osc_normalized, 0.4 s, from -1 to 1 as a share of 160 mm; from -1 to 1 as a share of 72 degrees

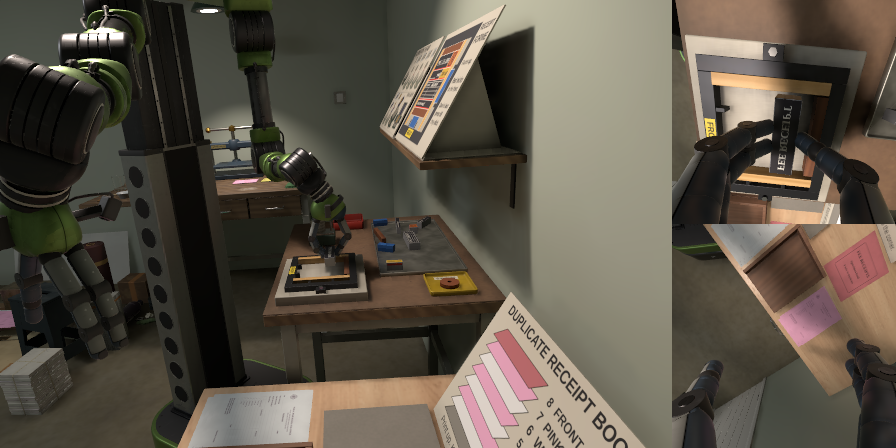R 529 -682 253, 0 0 -100, 100 0 0, 126, tips 0 -75 146, 12 74 147, -12 74 147. L 430 16 78, -3 -2 -100, 87 50 -4, 20, tips 0 19 145, 12 -18 146, -12 -18 147. Base. Camera 1013 -891 473, -50 82 -29, 86 50 -7

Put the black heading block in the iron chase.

[0.000, 0.000, 0.000, 0.000, 0.000, 0.000, -1.00, 0.000, 0.000, 0.000, 0.000, 0.000, 0.000, 0.000, 0.000, 0.000, 0.004, 0.001, -0.130, 0.002, 0.012, 0.010, 0.92, 0.000, 0.000, 0.000, 0.000, 0.000, 0.000, 0.000, 0.000, 0.000, 0.000, 0.000, 0.000]
